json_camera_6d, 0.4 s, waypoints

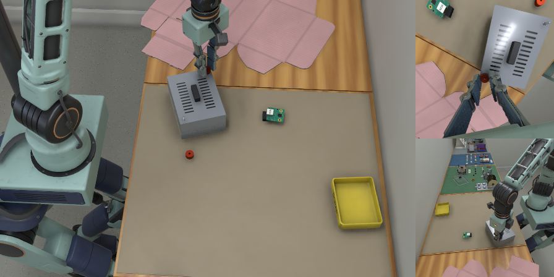R -2 -183 1441, 2 56 83, -75 55 -36, 19. Base. Camera 1176, -1 -57 -82
{"arm": {"position": [-0.002, -0.183, 1.441], "rotation": [0.662, 0.613, -0.431, -0.749, 0.554, -0.364], "gripper": 0.019}, "base": [0.000, 0.000, 0.000]}

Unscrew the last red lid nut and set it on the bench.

{"arm": {"position": [-0.003, -0.181, 1.442], "rotation": [0.997, -0.071, 0.037, 0.079, 0.821, -0.566], "gripper": 0.000}, "base": [0.000, 0.000, 0.000]}
